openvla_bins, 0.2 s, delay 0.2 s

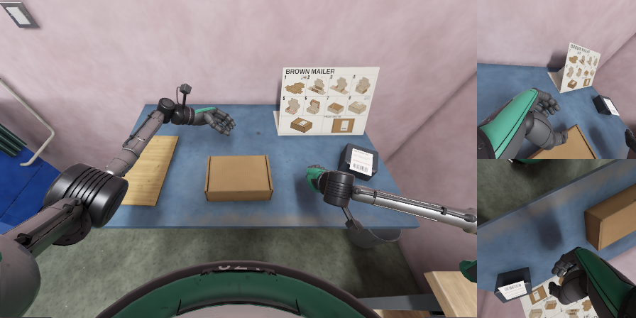R 298 52 605, 71 -29 64, -57 30 77, 17, tips 15 33 123, 21 64 124, 4 66 125, -13 68 122, -27 70 109. L -35 -112 687, 81 57 16, -29 62 -73, 41, tips 15 -19 125, 21 -75 126, 4 -75 125, -13 -76 122, -28 -78 109. Base. Head 0 52. Camera 1484, 0 -61 -79

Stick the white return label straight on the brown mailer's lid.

161 134 140 122 143 76 71 128 128 128 128 128 128 128 128 128 128 128 128 128 128 128 128 128 128 128 128 128 109 128 128 128 128 128 128 128 128 128 128 128 128 128 128 128 128 128 128 128 128
